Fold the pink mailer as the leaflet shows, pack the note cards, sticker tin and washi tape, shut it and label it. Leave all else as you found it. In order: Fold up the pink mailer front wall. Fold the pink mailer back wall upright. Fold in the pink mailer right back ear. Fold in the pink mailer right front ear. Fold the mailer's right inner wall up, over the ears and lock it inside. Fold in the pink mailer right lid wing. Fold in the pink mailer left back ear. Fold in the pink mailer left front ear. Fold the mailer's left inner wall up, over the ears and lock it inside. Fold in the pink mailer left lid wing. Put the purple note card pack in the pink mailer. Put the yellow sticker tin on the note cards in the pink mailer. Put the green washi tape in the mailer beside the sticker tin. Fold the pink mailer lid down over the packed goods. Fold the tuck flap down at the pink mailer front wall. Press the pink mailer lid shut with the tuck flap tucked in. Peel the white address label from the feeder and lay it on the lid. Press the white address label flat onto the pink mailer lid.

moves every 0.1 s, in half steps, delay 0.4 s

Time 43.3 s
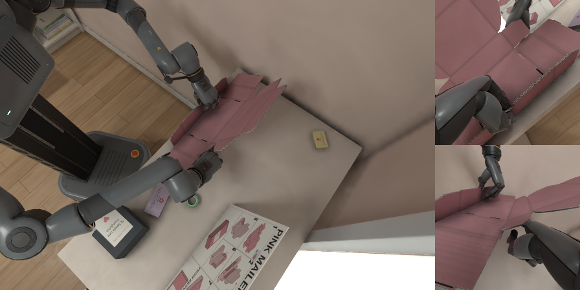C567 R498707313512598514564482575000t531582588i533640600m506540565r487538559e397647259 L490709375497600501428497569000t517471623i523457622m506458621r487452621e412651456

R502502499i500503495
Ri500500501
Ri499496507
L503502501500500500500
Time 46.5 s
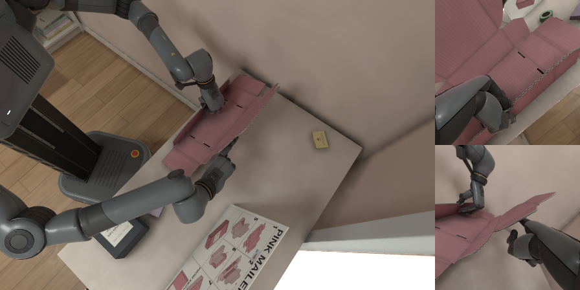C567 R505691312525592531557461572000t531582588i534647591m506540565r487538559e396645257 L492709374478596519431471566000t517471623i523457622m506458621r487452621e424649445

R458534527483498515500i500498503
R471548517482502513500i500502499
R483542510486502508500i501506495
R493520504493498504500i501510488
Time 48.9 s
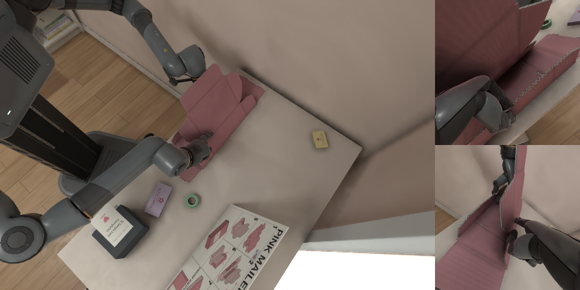C567 R484705323497600497567505574000t531582588i533642597m506540565r487538559e398641256 L491709374488599509429485569000t517471623i523457622m506458622r487452621e417651451

R507502496500496500500i499495506
R521496485504496495500i499492509
R531494475506496494500i499491510
R534494471506498494500i499493507
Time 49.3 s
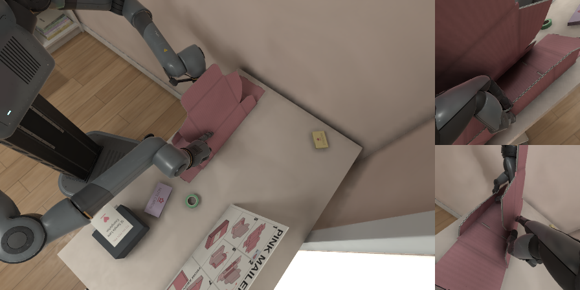C567 R484705322496600496567506574000t531582588i534645593m506540565r487538559e398641256 L491709374488599509429485569000t517471623i523457622m506458622r487452621e417651451

R532498472504500495500i500498502
R532502472502502496500i501505496
R526500480502502496500i501508492
Ri501511487
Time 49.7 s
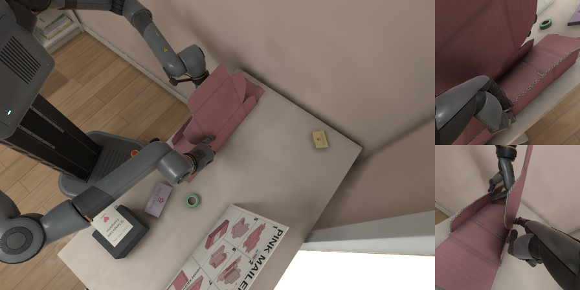C567 R490704318500600501566499575000t531582588i533637602m506540565r487538559e398641256 L491709374488599509429485569000t517471623i523457622m506458622r487452621e417651451

R503502498500500500500i501507491
Ri501504493
R500500500i501504494
R498500504498498501500i500500499
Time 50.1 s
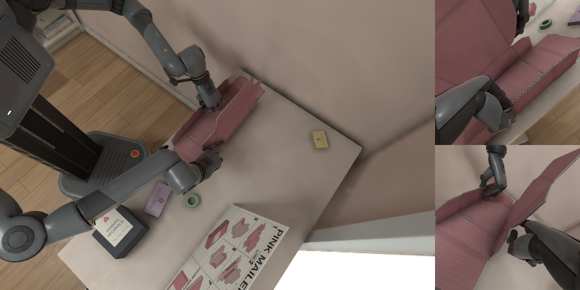C567 R494704314503600503567496574000t531582588i534645594m506540565r487538559e399641257 L491709374488599509429485569000t517471623i523457622m506458622r487452621e418650451

R486504515494496506500i499494508
R474508527489494509500i499489514
R470510527487494510500i499489513
R470510524485496511500i499490511e511488507
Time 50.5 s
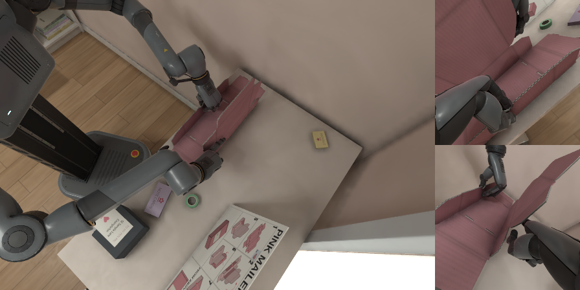C567 R494704314502600502567497574000t531582588i534649587m506540565r487538559e399641257 L491709374488599509429485569000t517471623i523457622m506458622r487452621e418650451

R474514522487500513500i499492508
R479516519488500512500i500497504
R480520514489500509500i500502498
R484522512489500509500i501506493
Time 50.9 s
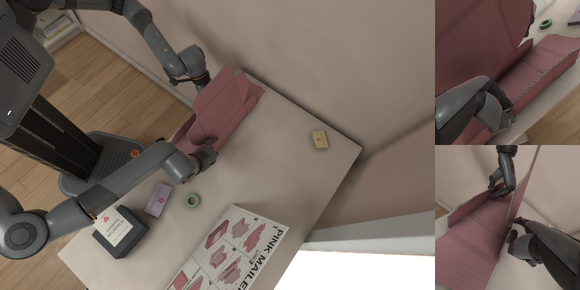C567 R488705319495600494564508576000t531582588i533639600m506540565r487538559e401639258 L491709374488599509429485569000t517471623i523457622m506458622r487452621e418650451

R488520512i501505494
R493516511i501504493
R495512512i501504493 L500508500
R495510512i500502495
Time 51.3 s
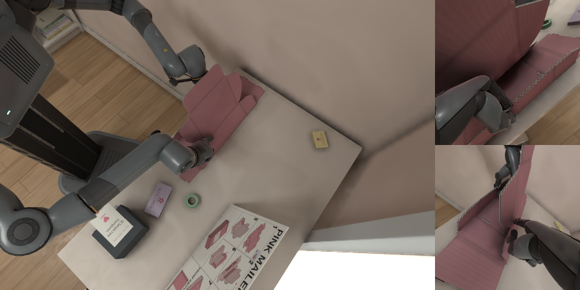C567 R484707321490599488567516573000t531582588i533642597m506540565r487538559e402639260 L491709374488599509429485569000t517471623i523457622m506458622r487452621e418650451

Ri500497504
Ri499495508
Ri499496507
R494508506i499496507 L501508497
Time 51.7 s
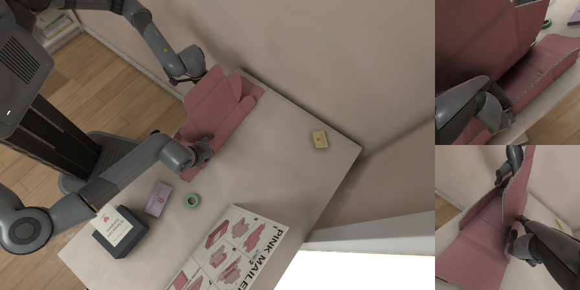C567 R484708321489599487567517572000t531582588i534648588m506540565r487538559e402639260 L491709374488599509429485569000t517471623i523457622m506458622r487452621e417650451

Ri499495507
Ri499492510
R498508504i499489513
R507500496502494499500i499489513
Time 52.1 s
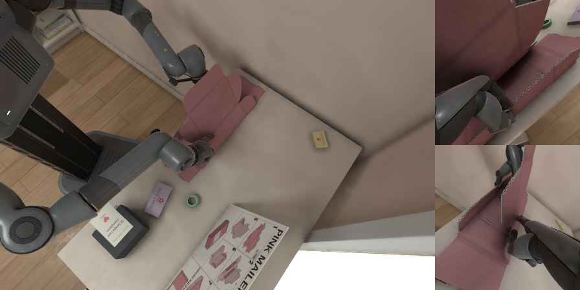C567 R484707322489599488567516573000t531582588i534647591m506540565r487538559e402639260 L491709375488599509429485569000t517471623i523457622m506458622r487452621e417650451

R519492484506494494500i499492510
R528492469508496493500i500499501
R536494463508498493500i501505494
R538494454506504494500i501505494
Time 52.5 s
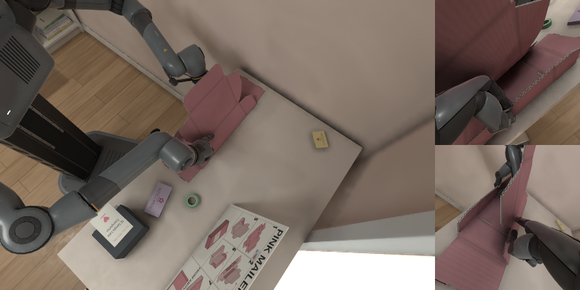C567 R485706322491599490567514573000t531582588i533642597m506540565r487538559e402639260 L491709375488599509429485569000t517471623i523457622m506458622r487452621e417650451

R530496452502510496500i501505494 L499508498
R509496460500520500500i501505494
R486496469498530504500 L500508500
R472496477498534504500i500502497
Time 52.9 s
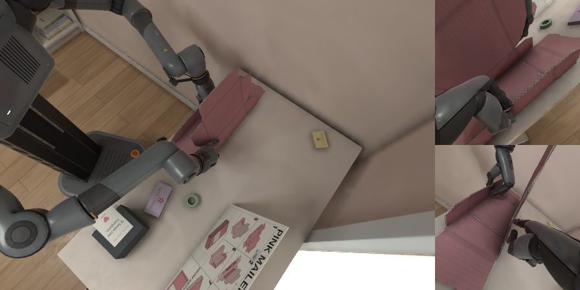C567 R492705314496600496568506573000t531582588i533642598m506540565r487538559e401639258 L491709374488599509429485569000t517471623i523457622m506458622r487452621e417650451

R466496481498534504500i500500499e471496466
R468496484498534504500
R471496487498530504500 L499508498t504472490m500506496
R483498491499518503500
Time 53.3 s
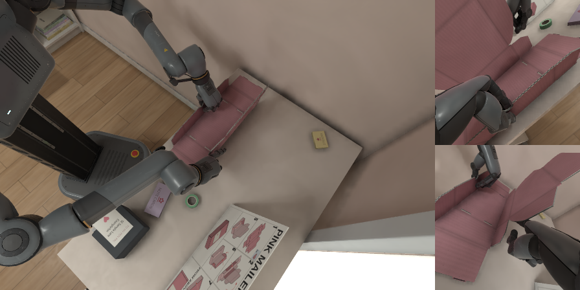C567 R490704307494600496581508558000t531582588i534645594m506540565r487538559e396639253 L491709374488599509429485569000t517471623i523457622m506458622r487452621e418650451

hold
R502502499498500501500
hold
hold
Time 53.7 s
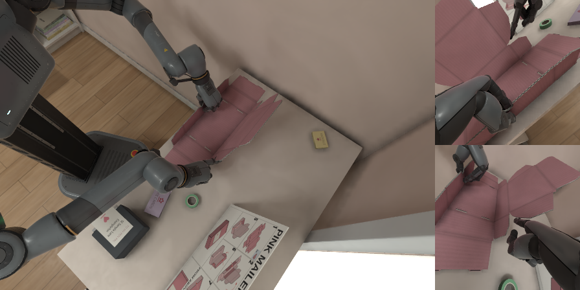C567 R484702304491600496591510540000t531582588i533643597m506540565r487538559e391639248 L491709374488599509429485569000t517471623i523457622m506458622r487452621e418650451

Rt500499502
Rt505502501m500498508r500499502
Rt513506501m500507537r501498520
Rt520512497i500500499m500552560r499525554
Rt520515490i500501498m500601536r494581552
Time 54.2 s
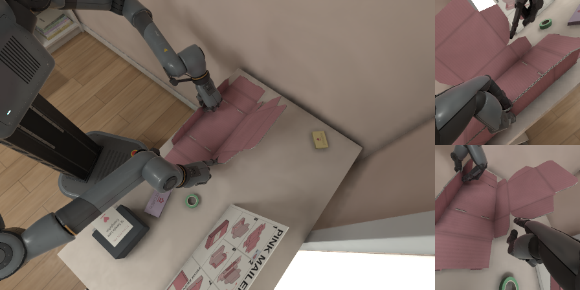C567 R484703304491599495591510540000t531582588i533643597m506540565r487538559e391639248 L491709374488599509429485569000t517471623i523457622m506458621r487452621e418650451

Rt513516484i500501498m500598500r491601518
Rt504510488m500557480r493574487
Rt501504494i500501498m500518487
Rt501498502i500500501m500492505r500504496
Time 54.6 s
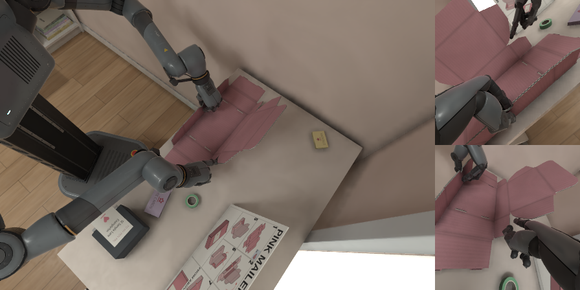C567 R484703304491599495591510540006t552593587i533641599m506590628r486564616e391639248 L491709374488599509429485569000t517471623i523457622m506458621r487452621e418650451

Rt499491510i499490509m500442518r503470515
Rt491484516i498483514m500403491r507419505
Rt481480515i498480515m500413449r508407463
Rt482485509i498485510m500455445r504439441
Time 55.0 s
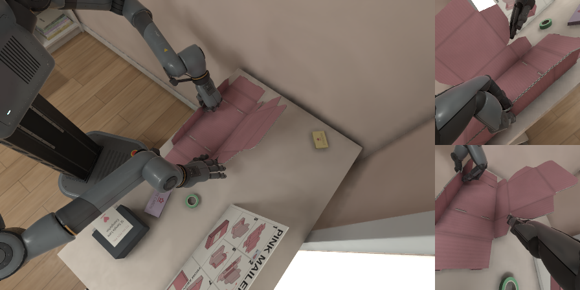C567 R484703304491599495591510540024t558602576i533640600m506644610r479636604e391639248 L491709374488599509429485569000t517471623i523457622m506458621r487452621e418650451

Rt487493502i499489506r501482457
Rt494495502i499491504
Rt497497503m500501494r500501494
Rt499498502
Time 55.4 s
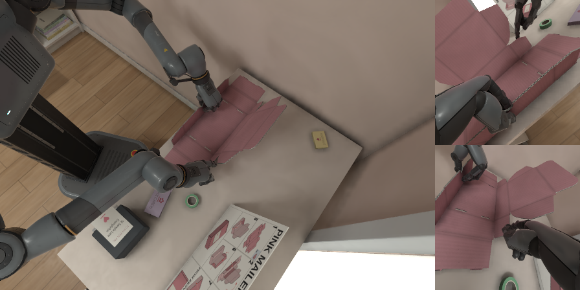C567 R484703304491599495591510540000t542582593i531619616m506540577r487537578e391639248 L491709374488599509429485569000t517471623i523457622m506458621r487452621e418650451

R502502499503500501500t499499500
R503508498512496505500t500500499
R507514496524494509500
R509518495531492510500
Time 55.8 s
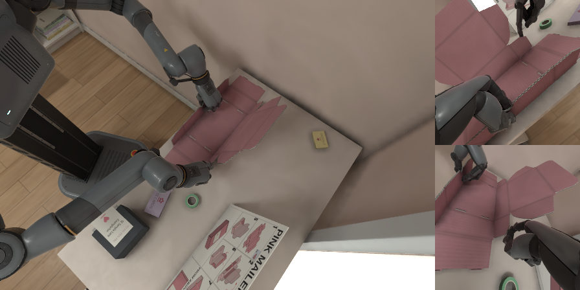C567 R484703304491599495591510540000t535577595i530611620m506540566r487537560e391639248 L491709374488599509429485569000t517471623i523457622m506458621r487452621e418650451

R510518494532492511500
R511518496532494511500
R507518500531494510500
R487512517524500505500
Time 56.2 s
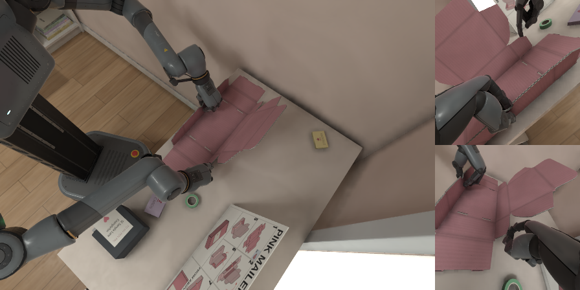C567 R485705304485598510589508545000t535577594i530611620m506540565r487537560e391640249 L491709374488599509429485569000t517471623i523457622m506458621r487452621e418650451

R467504535513506502500
R458498548502512499500i500499500
R456496556495516496500
R470494564491520493500
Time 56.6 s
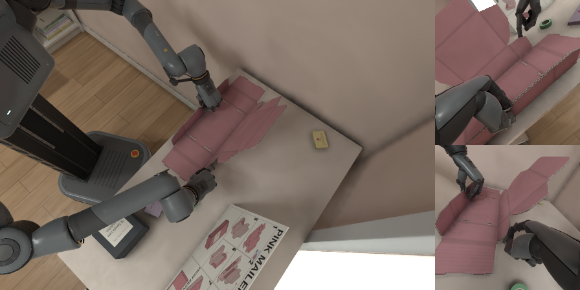C567 R485708306479593531587503549000t535577594i530611620m506540565r487537560e392643251 L491709374488599509429485569000t517471623i523457622m506458621r487452621e418650451

R488494570489524493500
R508494569487526494500i500499501
R530496566487526494500
R546504554487526494500i500501500e537528559
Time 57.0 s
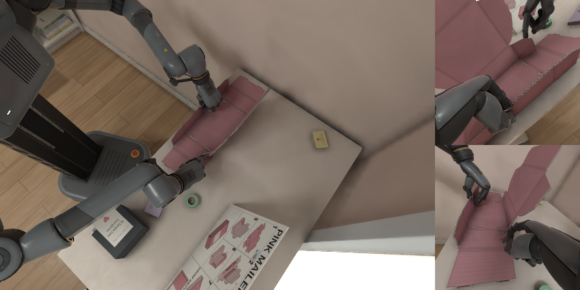C567 R477707317485594531592502538000t535577594i530610620m506540565r487537560e386645247 L491709374488599510429485569000t517471623i523457622m506458621r487452621e418650451

R553514543487526494500
R553520527488524495500i500502499
R546522515489520497500i500503499
R529516506492512498500
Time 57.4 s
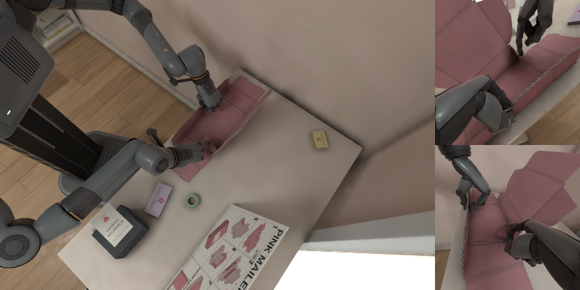C567 R482707331495597524598500519000t535577594i529608621m506540565r487537560e390652257 L491709374488599509429485569000t517471623i523457622m506458621r487452621e418650451

hold
hold
R500498496
R484476493
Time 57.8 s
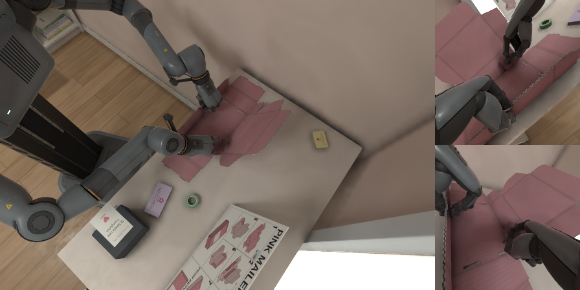C567 R491711335500599517600499505000t535577594i529610621m506540565r487537560e396656268 L491709374488599509429485569000t517471623i523457622m506458621r487452621e418650451

R465450488i500501499
R460436475
R461432469e480476449
R449442481497500502500i500499500e480478454
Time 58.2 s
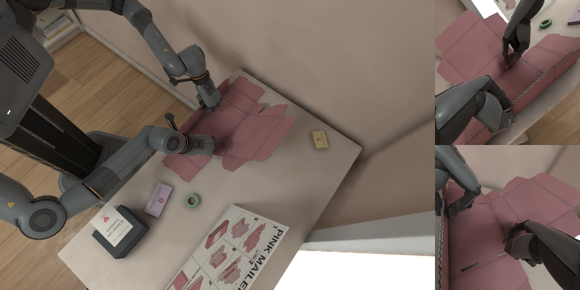C567 R490708334501599516600498504000t535577594i530611621m506540565r487537560e395655267 L491709374488599509429485569000t517471623i523457622m506458621r487452621e418650451

R432460496495500503500i500499501e478488467
R420482514491500505500e477502481
R413498530489500504500e483512494
R410508537489500504500e485516502
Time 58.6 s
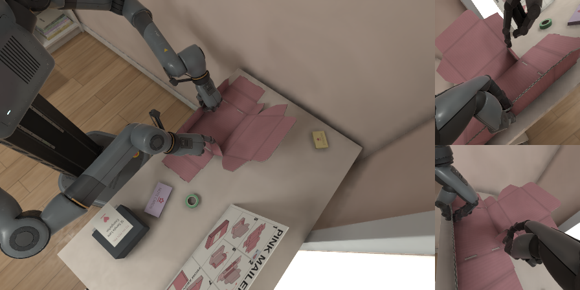C567 R480694329501599515600498504000t535577594i530611620m506540565r487537560e390652256 L491709374488599509429485569000t517471623i523457622m506458621r487452621e418650451

R409508539490500503500e488518507
R408508540490498503500e491520512
R414508535489498504500e495520515
R446504523e500512512
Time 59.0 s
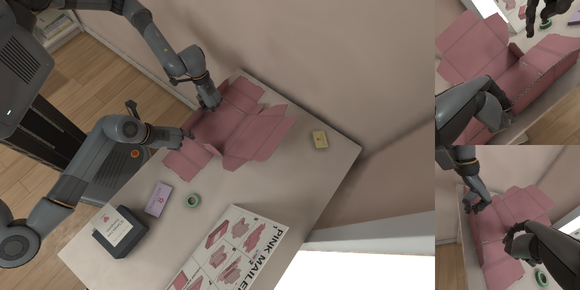C567 R461693334499600508600500504000t535577594i530610621m506540565r487537560e386654254 L491709374488599509429485569000t517471623i523457622m506458621r487452621e418650451

R482502508
hold
hold
hold
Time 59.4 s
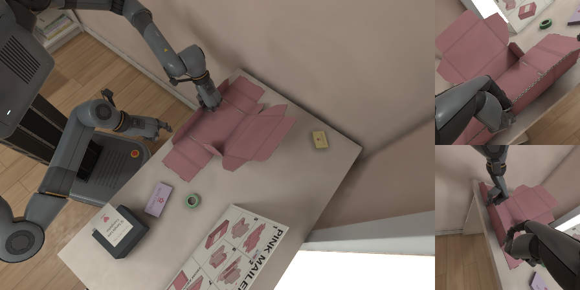C567 R444694341498600502600502504000t535577594i530610621m506540565r487537560e384657256 L491709374488599509429485569000t517471623i523457622m506458621r487452621e418650451

R506536499 L497508499
R514568496499500503500
R535556484504498511500 L498508501
R556526474508496518500
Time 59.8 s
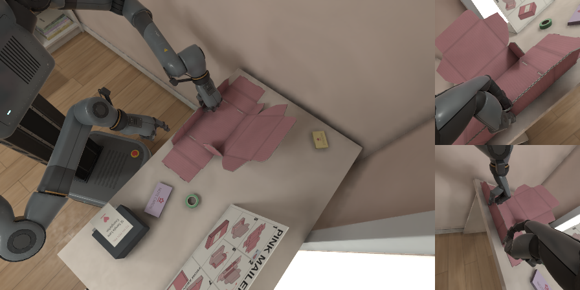C567 R443694341497600502600503504000t535577594i530610621m506540565r487537560e384657256 L491709374488599509429485569000t517471623i523457622m506458621r487452621e418650451

R570504477510496524500e535470500
R576494488510494529500i500501499e552466513
R574488508510494529500e559470533
R567486528510496529500
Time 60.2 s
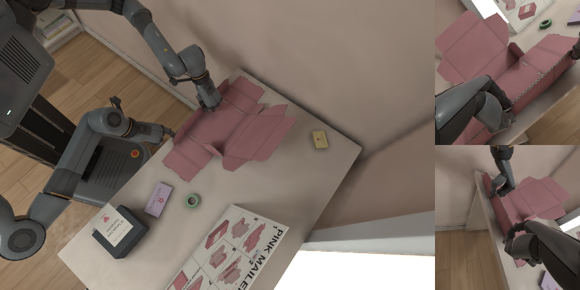C567 R450705338489599504599510506000t535577594i529609621m506540565r487537560e384658256 L491709375488599509429485569000t517471623i523457622m506458622r487452621e417650451

R553486547510498529500i500502499
R534488559508498530500i500502499
R516490558507498528500
R502490550507498524500
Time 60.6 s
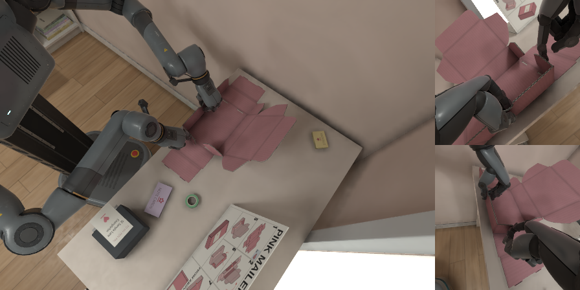C567 R465702340467594511594532512000t535577594i529609621m506540565r487537560e397651263 L491709375488599509429485569000t517471623i523457622m506458622r487452621e417650451

R497494530504498514500i500501500
hold
hold
R500500493
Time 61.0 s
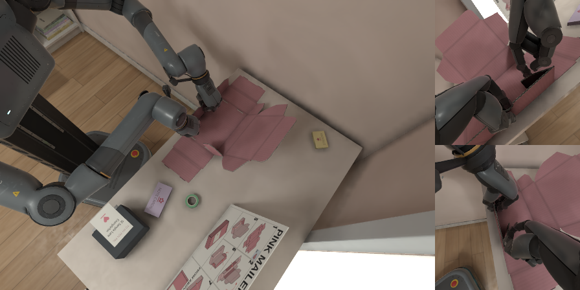C567 R469700352447584516585551515000t535577594i530610620m506540565r487537560e406648278 L491709375488599509429485569000t517471623i523457622m506458622r487452621e417650451

R506486466
R509470437i500499501
R501450427
R492436435
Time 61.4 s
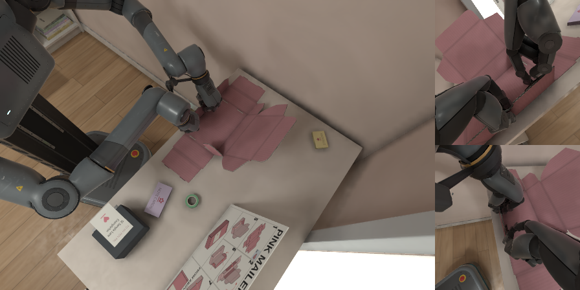C567 R468699353446583516584552516000t535577594i530611620m506540565r487537560e407648278 L491709375488599509429485569000t517471623i523457622m506458622r487452621e417650451

R492456463i500499500
R498486489
hold
hold
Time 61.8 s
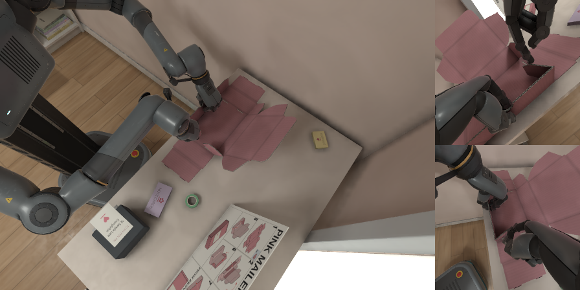C567 R468689339446583516584551516000t535577594i530611621m506540565r487537560e404645268 L491709375488599509429485569000t517471623i523457622m506458622r487452621e417650452

hold
hold
R488508479504496486500e473506462
R475516457510490473500
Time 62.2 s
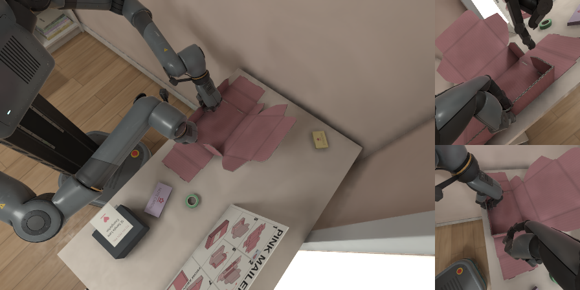C567 R468687337446583516584552516000t535577594i530610621m506540565r487537560e404644267 L491709375488599509429485569000t517471623i523457622m506458622r487452621e417650451

R469518447511488468500
R471516447511488468500
R471518450510488469500
R471520450510488469500
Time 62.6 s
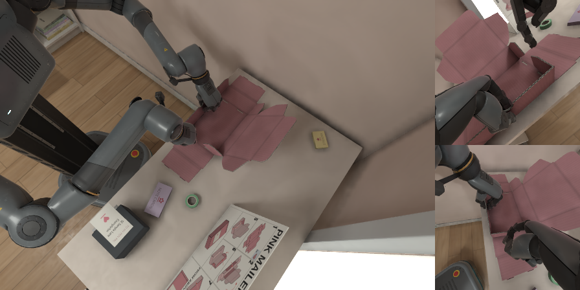C567 R465689333454587517588542521000t535577594i530610621m506540565r487537560e398646259 L491709375488599509429485569000t517471623i523457622m506458622r487452621e417650452

R469522447511488471500
R467524440511488471500 L498506501499500503500
R460532433510490473500 L500498500496498505500
R458540425507492480500 L500490500492498507500
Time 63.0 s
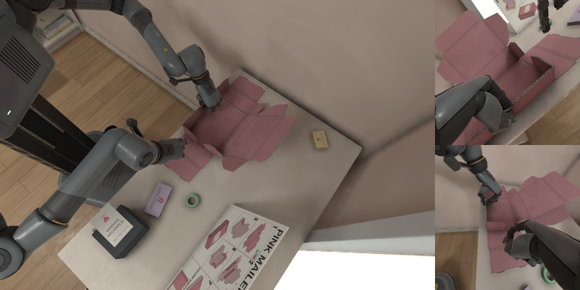C567 R459693322475595520593517531000t535577594i530610621m506540565r487537560e379650246 L491709375488599509429485569000t517471623i523457622m506458622r487452621e417650452

R460550428504496491500 L503482501491498508500
R466556441 L504478502492498507500
R482560466500500500500 L504486502494500506500
R498558492 L503494501
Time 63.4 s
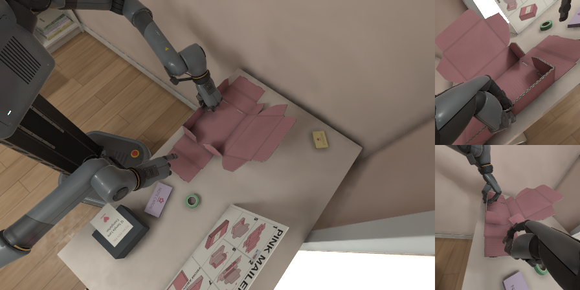C567 R451699307493597525592496540000t535577594i530610621m506540565r487537560e357648236 L491708375485599506429485568000t517470623i523456622m506457622r487452621e417650452

R510540513
R519522524
R522508529 L500502500
R522500529 L498506501502500499500
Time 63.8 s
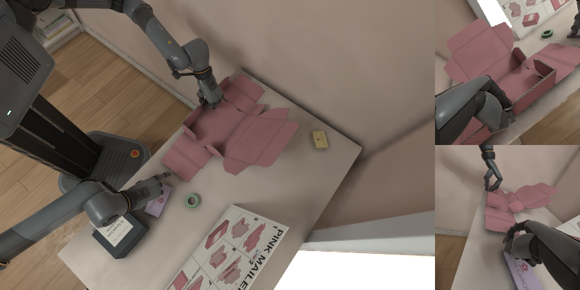C567 R447712299494597525591495540000t535577594i530610621m506540565r487537560e350648236 L491705375481598502429485569000t517470623i523456622m506457622r487452621e418649452

R517492520 L497516499508502493500
R512488512 L496524498511502491500
R511474510506502499500 L495522496509502492500
R516462511510504497500 L496514498506502494500
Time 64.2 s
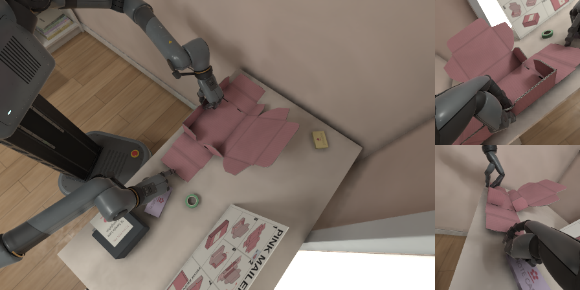C567 R452715304494597525591495540000t535577594i529610621m506540565r487537560e355653239 L491705375481598502429485569000t517470623i523456622m506457622r487452621e418649452

R521458516512504497500 L497508499
R526458520514506496500
R531462521516508495500
R531468521519506496500
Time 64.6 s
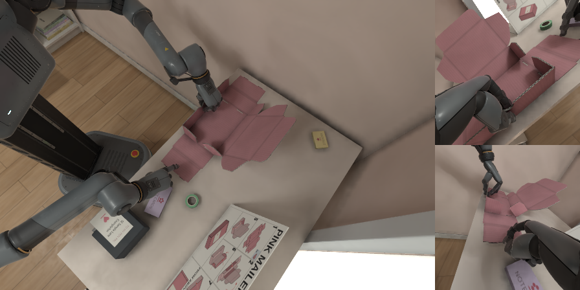C567 R454709307495596529592493538000t535577594i529610621m506540565r487537560e357653240 L491709375488599509429485569000t517470623i523456622m506457622r487452621e417650452

R521482513512504497500
hold
hold
hold
